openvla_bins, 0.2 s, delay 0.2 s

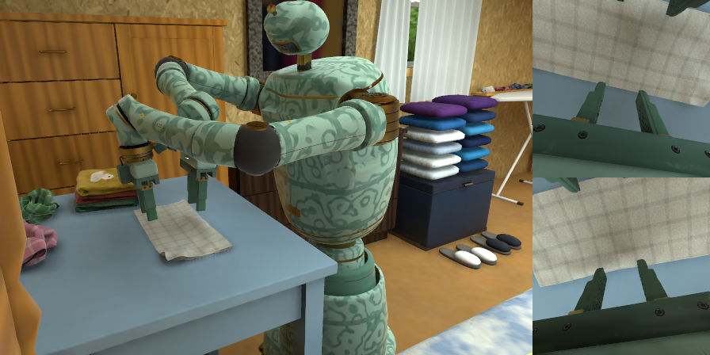R -163 57 925, -7 96 26, -50 -26 82, 45. L -260 74 873, 8 94 33, 51 24 -83, 44. Base. Camera 1204, -1 -95 -30

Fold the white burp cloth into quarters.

129 138 131 128 128 128 104 129 138 132 128 128 128 103 128 128 128
